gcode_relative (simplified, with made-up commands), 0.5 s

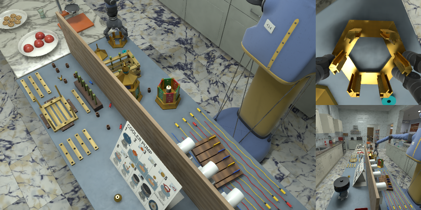R 632 -919 846, -1 -1 -100, -88 48 0, 100, tips 0 -64 177, 15 65 178, -15 51 178. Base. Camera 1185 537 2202, -30 -47 -83, -85 53 0

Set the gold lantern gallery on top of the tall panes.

G91 G1 X0.4 Y-0.2 Z18.2 A0.0 B0.0 C0.0 S81.6
M100 (thumb) 0.0 4.4 -0.2
M100 (index) 0.0 -8.9 -0.7
M100 (middle) 0.0 -1.2 -0.3
